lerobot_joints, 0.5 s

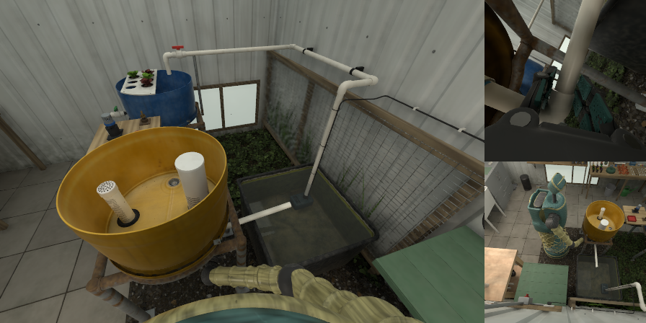R joints 30 5 89 51 118 -82 -152, 732 47 440, 98 -21 7, 3 -19 -98, 41. Torso joints 640. Base. Head -9 41. Camera 134 -13 1496, 74 -11 -66, -15 -99 0
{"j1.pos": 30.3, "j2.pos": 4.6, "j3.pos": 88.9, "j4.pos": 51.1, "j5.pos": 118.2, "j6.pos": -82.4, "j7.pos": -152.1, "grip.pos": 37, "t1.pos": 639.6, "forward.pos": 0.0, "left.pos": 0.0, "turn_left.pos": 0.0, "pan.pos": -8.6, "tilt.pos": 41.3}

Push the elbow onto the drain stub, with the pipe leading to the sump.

{"j1.pos": 29.9, "j2.pos": 4.8, "j3.pos": 90.3, "j4.pos": 52.8, "j5.pos": 119.1, "j6.pos": -81.7, "j7.pos": -148.0, "grip.pos": 27, "t1.pos": 639.8, "forward.pos": 0.0, "left.pos": 0.0, "turn_left.pos": 0.0, "pan.pos": -8.5, "tilt.pos": 41.3}
